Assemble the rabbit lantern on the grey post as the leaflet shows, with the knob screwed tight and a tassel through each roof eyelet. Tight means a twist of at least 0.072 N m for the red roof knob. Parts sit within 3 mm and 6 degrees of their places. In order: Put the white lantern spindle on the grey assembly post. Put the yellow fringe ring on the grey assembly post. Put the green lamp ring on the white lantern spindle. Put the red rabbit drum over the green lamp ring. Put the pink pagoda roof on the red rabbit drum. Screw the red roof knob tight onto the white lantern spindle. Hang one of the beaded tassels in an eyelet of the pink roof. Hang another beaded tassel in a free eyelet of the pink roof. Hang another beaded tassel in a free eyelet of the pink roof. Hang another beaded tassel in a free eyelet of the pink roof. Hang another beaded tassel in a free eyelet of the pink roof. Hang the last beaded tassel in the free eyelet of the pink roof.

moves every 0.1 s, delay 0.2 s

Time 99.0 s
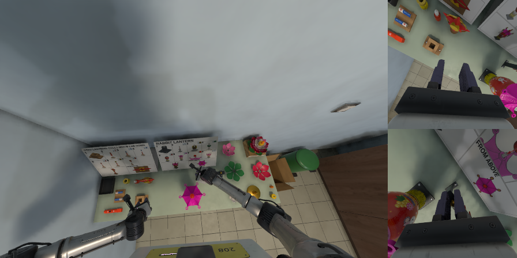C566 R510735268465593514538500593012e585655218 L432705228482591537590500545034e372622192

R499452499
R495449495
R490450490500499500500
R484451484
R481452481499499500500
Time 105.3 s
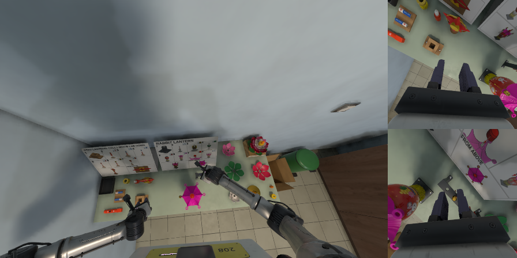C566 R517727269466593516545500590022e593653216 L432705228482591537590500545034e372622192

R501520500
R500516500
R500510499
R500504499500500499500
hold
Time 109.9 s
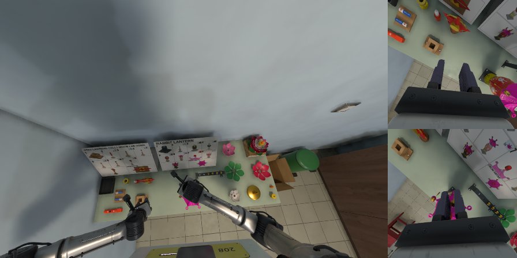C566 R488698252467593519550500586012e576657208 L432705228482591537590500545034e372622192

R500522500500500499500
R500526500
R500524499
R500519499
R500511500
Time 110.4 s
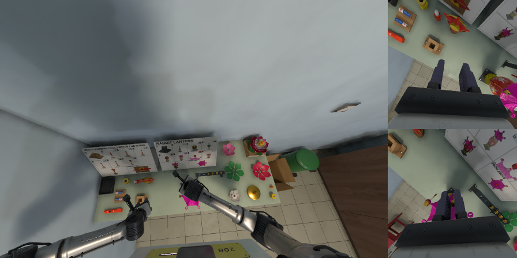C566 R488709253468593519550500586012e575657208 L432705228482591537589500545034e372622192

R500505500500500500514
R501501500500500500512
hold
hold
hold
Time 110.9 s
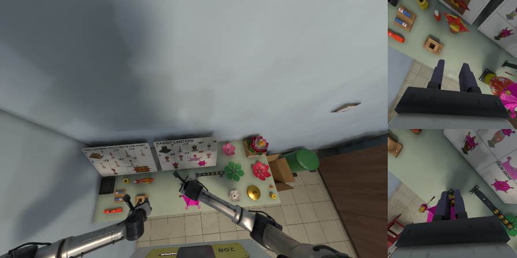C566 R488713253468593519550500586012e575657208 L432705228482591537590500545034e372622192

hold
hold
hold
R505489498
R512479498
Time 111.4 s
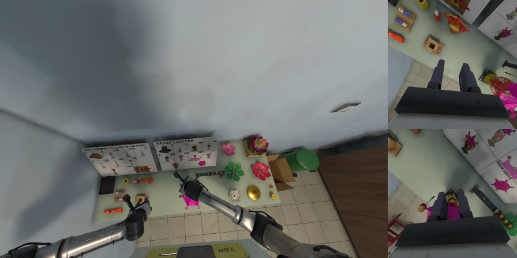C566 R488713253468593519550500586024e575657208 L432705228482591537590500545034e372622192

R526480506500499500503
R537488516500497500500
R544497523500497500500
R543507523500497500500
R538522521500497500503
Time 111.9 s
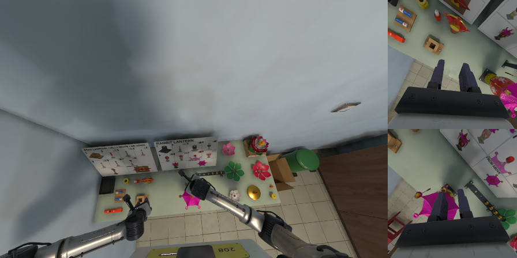C566 R500705256467593518548500588024e589654210 L432705228482591537590500545034e372622192

R533533518500497500495
R529538516500498500500
R526536515500498500500
R523527512
R518517509500499500500
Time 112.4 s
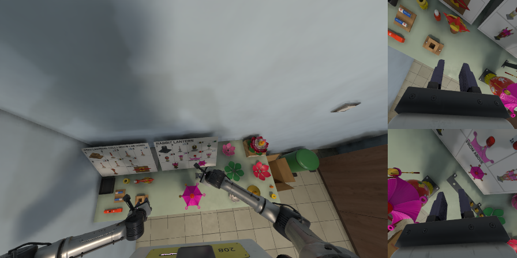C566 R519720266466593516544500590022e599651216 L432705228482591537590500545034e372622192

R510509504
hold
hold
hold
R499510501
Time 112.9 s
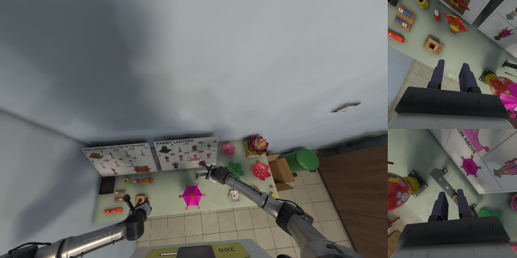C566 R525727270466593516543500591022e600650218 L432705228482591537590500545034e372622192

R499519501
R499521500500499500500
R499517500
R500510500
R500504500
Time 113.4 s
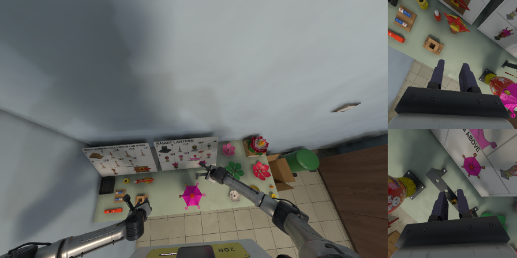C566 R525735270466593515542500591022e597651220 L432705228482591537590500545034e372622192

hold
hold
R499499500500500500487
R500500500
hold
hold
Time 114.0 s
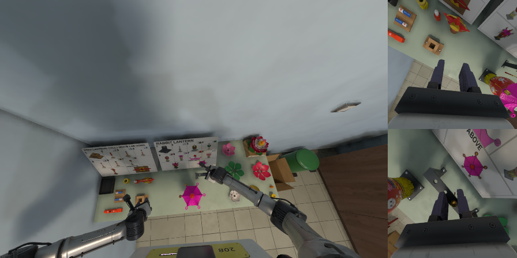C566 R525736270466593515542500591020e596651220 L432705228482591537590500545034e372622192

hold
hold
R500500500500500500496
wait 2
R500487500
R500473500
R501462500
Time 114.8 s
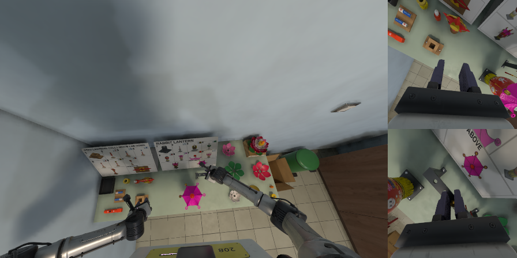C566 R524734270466593515542500591012e597651219 L432705228482591537590500545034e372622192

R500455500
R498449499
R497448496
R493452487
R489458476500499500500
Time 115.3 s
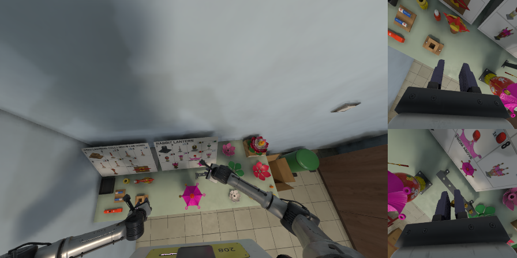C566 R524709269466593516542500591012e606647218 L432705228482591537590500545034e372622192

R491466464500497500500
R495473456500497500500
R497480451500497500500
R493485450500497500500
R482490454500497500500e493503478
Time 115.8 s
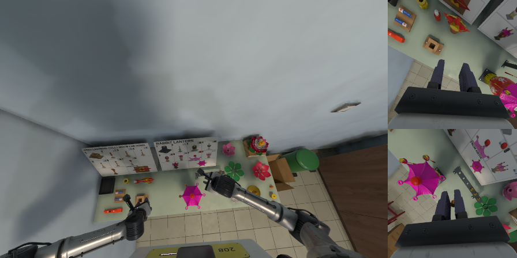C566 R521692250466593515538500592012e610645209 L433705228482591537590500545034e372622192

R471495459499497500500
R461500468500497500500
R455504474500497500500
R454505478499497500500
R458504480500497500500
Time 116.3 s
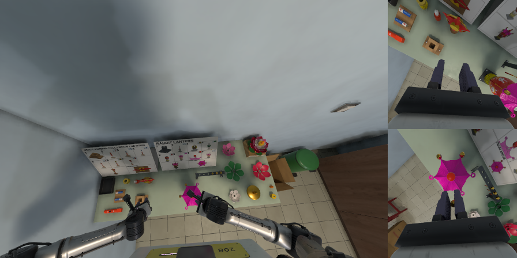C566 R504690230465593513533499594012e598651199 L432705228482591537589500545034e372622192

R469501481500497500500
R480499483
R491499490
hold
R500501500
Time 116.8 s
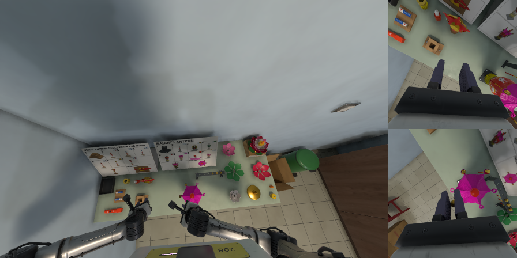C566 R490691221465593511530500595012e585655194 L432705228482591537589500545034e372622192

hold
R500501500
R498505499
R496510498
R496512498500500501500
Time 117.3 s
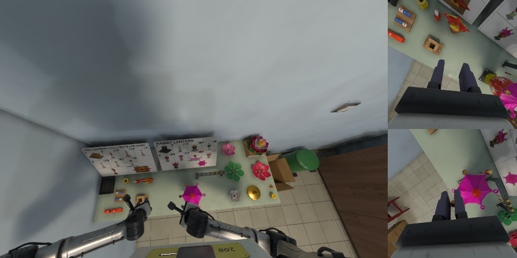C566 R489692221465593511530500596012e584655194 L433705228482591537590500545034e372622192

R499513499
R502513499
R503513499
R502513499
R501516500
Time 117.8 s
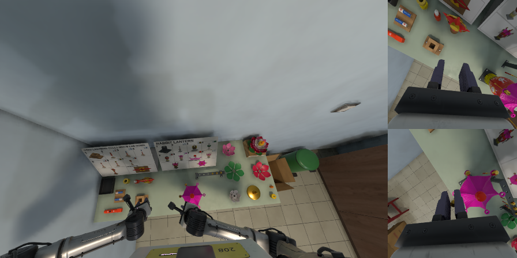C566 R489699220464593511530500595012e585655194 L432705228482591537590500545034e372622192

R500522500
R499526501
R499525500
R500519500
R500511500
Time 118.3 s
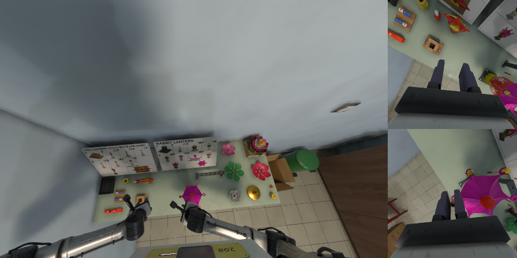C566 R489710221464593511530500595012e584655195 L432705228482591537589500545034e372622192

R500504500500500500515
R500501500500500500512
hold
hold
hold
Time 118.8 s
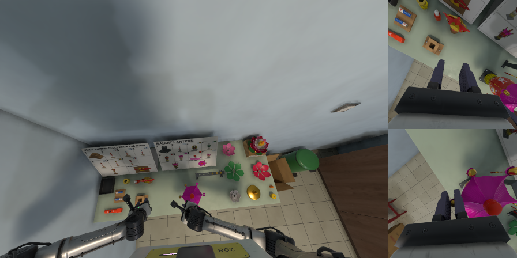C566 R489713220464593511530500595013e583655195 L432705228482591537590500545034e372622192

hold
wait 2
R505489499
R512478501
R522476514500501500503
R528479528
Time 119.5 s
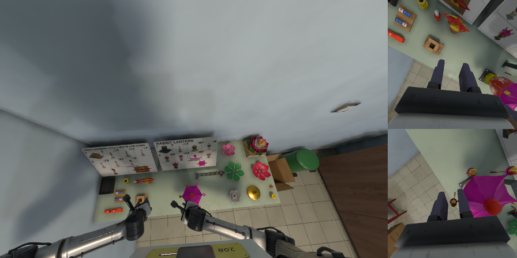C566 R490710220464593511530500596024e586654194 L432705228482591537590500545034e372622192

R529476535500502500500
R528473535500502500500
R527476536500502500495
R529483539500503499500
R529501538500503499500
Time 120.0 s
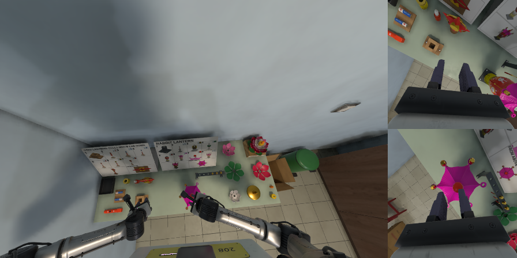C566 R505697235464593512532500595027e599651204 L432705228482591537590500545034e372622192

R528519535500502500505
R525532531500502500500
R522539528500502500500
R519542526501502500500
R519542525
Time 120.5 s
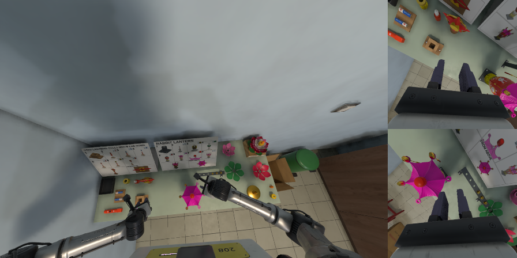C566 R519704254465593513536500593022e607647213 L433705228482591537590500545034e372622192

R519539524500502500500
R520534524
R517524521500501500500
R514515517500501500500
R507507510
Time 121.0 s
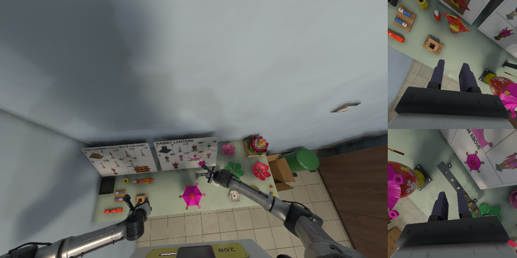C566 R529724267466593514539500592022e606647219 L432705228482591537590500545034e372622192

hold
hold
hold
R501509499
R501519499
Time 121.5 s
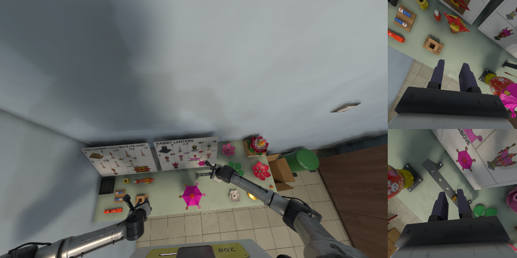C566 R532727271466593515540500592022e606647221 L432705228482591537590500545034e372622192

R501521499
R501516500
R501509500501501500500
R500504500
hold
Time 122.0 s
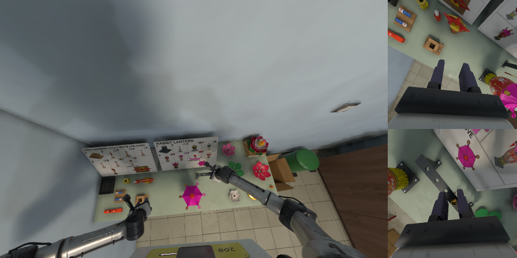C566 R532735270466593515540500592022e603648221 L432705228482591537590500545034e372622192

hold
R500500500500500500487
hold
hold
hold
hold
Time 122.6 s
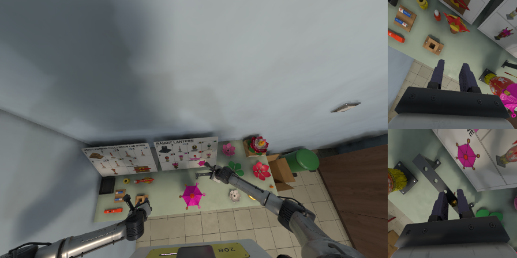C566 R532736270466593516541499591018e602649221 L432705228482591537590500545034e372622192

hold
R500500500500500500496
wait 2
R500488500
R500474500
R501461500
R500454499
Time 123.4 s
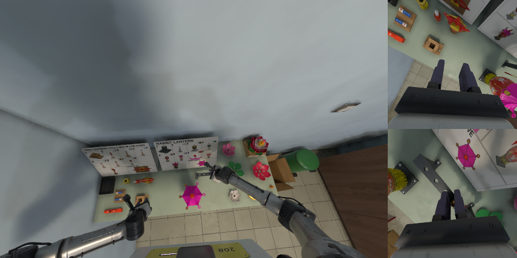C566 R532732270466593516541499591012e605647220 L432705228482591537590500545034e372622192

R498450499
R495449498e516490504
R487451493499501500500
R478457487499502500500
R468467480500504500500
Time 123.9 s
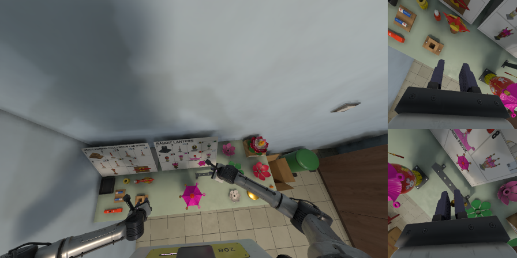C566 R531707270466593516541499591012e614643220 L432705228482591537590500545034e372622192

R461477477500506500500
R459485475500507500500
R461489476500506500500
R469492481500505500500
R477495487500503500500
